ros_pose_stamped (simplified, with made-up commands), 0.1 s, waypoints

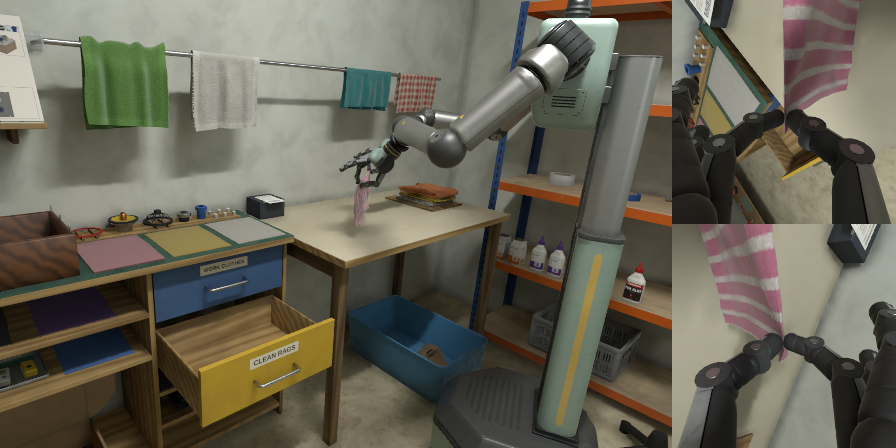R 692 -210 981, 62 14 -78, 76 13 63, 0, tips 0 -10 144, 23 78 145, 0 7 145, -23 78 145. L 636 46 975, 63 2 -77, -76 -15 -63, 0, tips 0 11 144, 23 -78 145, 0 -7 145, -23 -78 145. Base. Camera 84 1497 1286, 39 -88 -29, -91 -42 6
right_pose: {position: {x: 0.6915, y: -0.2103, z: 0.9810}, orientation: {x: 0.602, y: 0.725, z: 0.266, w: 0.204}}
right_gripper: {position: 0.0000}
right_thumb: {thumb_x: 0.0000, thumb_y: -0.0103, thumb_z: 0.1442}
right_index: {index_x: 0.0230, index_y: 0.0780, index_z: 0.1452}
right_middle: {middle_x: 0.0000, middle_y: 0.0067, middle_z: 0.1450}
right_ring: {ring_x: -0.0230, ring_y: 0.0781, ring_z: 0.1448}
left_pose: {position: {x: 0.6358, y: 0.0465, z: 0.9754}, orientation: {x: -0.715, y: 0.612, z: -0.250, w: 0.226}}
left_gripper: {position: 0.0003}
left_thumb: {thumb_x: 0.0000, thumb_y: 0.0111, thumb_z: 0.1438}
left_index: {index_x: 0.0230, index_y: -0.0778, index_z: 0.1448}
left_middle: {middle_x: 0.0000, middle_y: -0.0069, middle_z: 0.1449}
left_ring: {ring_x: -0.0230, ring_y: -0.0776, ring_z: 0.1453}
base: {forward: 0.0000, left: 0.0000, turn_left: 0.000}

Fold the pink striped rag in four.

right_pose: {position: {x: 0.7134, y: -0.1881, z: 0.9785}, orientation: {x: 0.581, y: 0.736, z: 0.282, w: 0.203}}
right_thumb: {thumb_x: 0.0000, thumb_y: -0.0015, thumb_z: 0.1401}
right_index: {index_x: 0.0230, index_y: 0.0783, index_z: 0.1452}
right_middle: {middle_x: 0.0000, middle_y: -0.0064, middle_z: 0.1390}
right_ring: {ring_x: -0.0230, ring_y: 0.0785, ring_z: 0.1451}
left_pose: {position: {x: 0.6454, y: 0.0609, z: 0.9775}, orientation: {x: -0.727, y: 0.592, z: -0.250, w: 0.243}}
left_gripper: {position: 0.0000}
left_thumb: {thumb_x: 0.0000, thumb_y: 0.0037, thumb_z: 0.1405}
left_index: {index_x: 0.0230, index_y: -0.0784, index_z: 0.1447}
left_middle: {middle_x: 0.0000, middle_y: 0.0049, middle_z: 0.1395}
left_ring: {ring_x: -0.0230, ring_y: -0.0771, ring_z: 0.1450}
base: {forward: 0.0001, left: 0.0000, turn_left: 0.000}
